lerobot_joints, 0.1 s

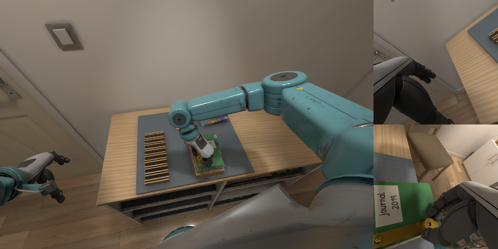R joints 75 32 -99 99 90 -97 -139, 353 -187 128, 12 5 -99, -87 -47 -13, 23, tips 15 28 125, 24 66 125, 7 66 125. L joints 15 32 -14 138 21 -102 33, 400 237 236, 0 0 -100, -100 0 0, 96, tips 15 12 123, 21 -106 124, 4 -106 125. Torso joints 373. Base. Head -23 50. Camera 117 -30 664, 59 -25 -77, -39 -92 0
{"right_j1.pos": 75.4, "right_j2.pos": 32.2, "right_j3.pos": -99.0, "right_j4.pos": 99.2, "right_j5.pos": 89.7, "right_j6.pos": -96.7, "right_j7.pos": -138.8, "right_grip.pos": 24, "right_thumb_x.pos": 15.1, "right_thumb_y.pos": 27.8, "right_thumb_z.pos": 124.8, "right_index_x.pos": 23.6, "right_index_y.pos": 65.8, "right_index_z.pos": 125.0, "right_middle_x.pos": 6.6, "right_middle_y.pos": 66.1, "right_middle_z.pos": 125.2, "left_j1.pos": 15.1, "left_j2.pos": 31.8, "left_j3.pos": -13.9, "left_j4.pos": 138.3, "left_j5.pos": 21.0, "left_j6.pos": -101.9, "left_j7.pos": 32.7, "left_grip.pos": 100, "left_thumb_x.pos": 15.2, "left_thumb_y.pos": 12.0, "left_thumb_z.pos": 123.1, "left_index_x.pos": 21.2, "left_index_y.pos": -105.7, "left_index_z.pos": 124.2, "left_middle_x.pos": 4.1, "left_middle_y.pos": -106.2, "left_middle_z.pos": 125.3, "t1.pos": 373.0, "forward.pos": 0.0, "left.pos": 0.0, "turn_left.pos": 0.0, "pan.pos": -23.2, "tilt.pos": 50.4}

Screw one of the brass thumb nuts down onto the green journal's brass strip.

{"right_j1.pos": 79.5, "right_j2.pos": 24.4, "right_j3.pos": -108.5, "right_j4.pos": 97.7, "right_j5.pos": 85.9, "right_j6.pos": -101.0, "right_j7.pos": -156.5, "right_grip.pos": 24, "right_thumb_x.pos": 15.2, "right_thumb_y.pos": 27.6, "right_thumb_z.pos": 124.8, "right_index_x.pos": 23.6, "right_index_y.pos": 65.8, "right_index_z.pos": 125.0, "right_middle_x.pos": 6.6, "right_middle_y.pos": 66.2, "right_middle_z.pos": 125.2, "left_j1.pos": 15.0, "left_j2.pos": 31.8, "left_j3.pos": -13.9, "left_j4.pos": 138.3, "left_j5.pos": 21.1, "left_j6.pos": -101.9, "left_j7.pos": 32.8, "left_grip.pos": 100, "left_thumb_x.pos": 15.2, "left_thumb_y.pos": 12.0, "left_thumb_z.pos": 123.1, "left_index_x.pos": 21.2, "left_index_y.pos": -105.7, "left_index_z.pos": 124.2, "left_middle_x.pos": 4.1, "left_middle_y.pos": -106.2, "left_middle_z.pos": 125.3, "t1.pos": 373.2, "forward.pos": -0.2, "left.pos": 0.0, "turn_left.pos": 0.0, "pan.pos": -23.1, "tilt.pos": 50.4}
